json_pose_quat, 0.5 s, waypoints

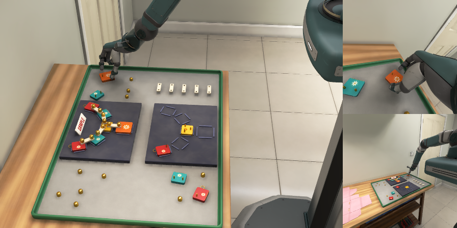R 742 -201 35, 28 26 -92, 70 -72 1, 32, tips 16 14 124, 15 80 126, 6 44 72. Base. Camera 392 1045 945, 8 -75 -66, -100 -10 -1
{"arm": {"position": [0.742, -0.201, 0.035], "rotation": [0.070, -0.908, -0.369, -0.185], "gripper": 0.032, "thumb": [0.016, 0.014, 0.124], "index": [0.015, 0.080, 0.126], "middle": [0.006, 0.044, 0.072]}, "base": [0.000, 0.000, 0.000]}

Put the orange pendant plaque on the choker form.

{"arm": {"position": [0.744, -0.199, 0.042], "rotation": [-0.009, -0.797, -0.604, 0.009], "thumb": [0.015, 0.014, 0.124], "index": [0.015, 0.079, 0.126], "middle": [0.006, 0.044, 0.074]}}
